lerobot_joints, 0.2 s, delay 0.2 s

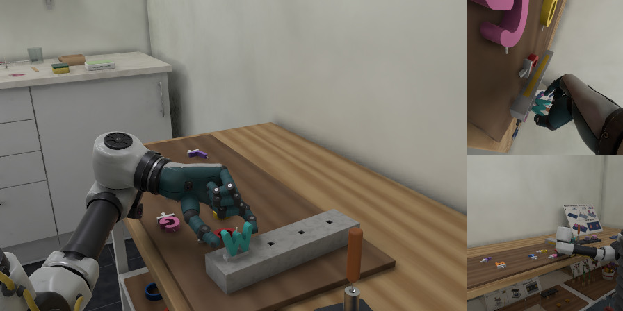R joints 8 7 98 -69 -106 4, 297 -432 72, -73 -59 -35, 63 -78 0, 31, tips 15 14 124, 15 78 125, 7 43 68, -10 41 59, -22 40 54. Torso joints 317. Base. Camera -251 -514 399, 93 13 -35, 13 -99 -3
{"j1.pos": 7.6, "j2.pos": 7.4, "j3.pos": 98.0, "j4.pos": -69.2, "j5.pos": -106.1, "j6.pos": 4.1, "grip.pos": 32, "thumb_x.pos": 15.4, "thumb_y.pos": 14.4, "thumb_z.pos": 124.2, "index_x.pos": 14.9, "index_y.pos": 77.6, "index_z.pos": 125.4, "middle_x.pos": 6.6, "middle_y.pos": 43.4, "middle_z.pos": 67.5, "ring_x.pos": -9.9, "ring_y.pos": 41.0, "ring_z.pos": 58.5, "little_x.pos": -22.0, "little_y.pos": 40.5, "little_z.pos": 54.1, "t1.pos": 317.0, "forward.pos": 0.0, "left.pos": 0.0, "turn_left.pos": 0.0}

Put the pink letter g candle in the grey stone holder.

{"j1.pos": 12.5, "j2.pos": 13.3, "j3.pos": 102.0, "j4.pos": -55.2, "j5.pos": -106.0, "j6.pos": 11.9, "grip.pos": 32, "thumb_x.pos": 15.3, "thumb_y.pos": 15.4, "thumb_z.pos": 124.2, "index_x.pos": 14.9, "index_y.pos": 78.5, "index_z.pos": 125.4, "middle_x.pos": 6.6, "middle_y.pos": 43.3, "middle_z.pos": 73.9, "ring_x.pos": -9.8, "ring_y.pos": 41.0, "ring_z.pos": 62.7, "little_x.pos": -20.9, "little_y.pos": 38.6, "little_z.pos": 57.8, "t1.pos": 317.0, "forward.pos": 0.0, "left.pos": 0.0, "turn_left.pos": 0.0}
